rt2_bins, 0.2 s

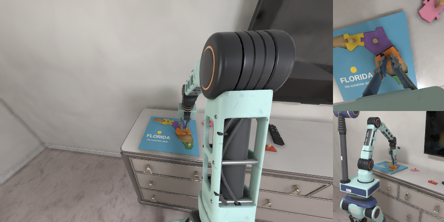R 513 -73 67, 19 -5 -98, -26 -97 0, 14. Base. Camera 7 122 563, 81 -13 -57, -15 -99 0

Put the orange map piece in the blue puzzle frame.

0 128 128 125 128 128 128 254 128 128 128
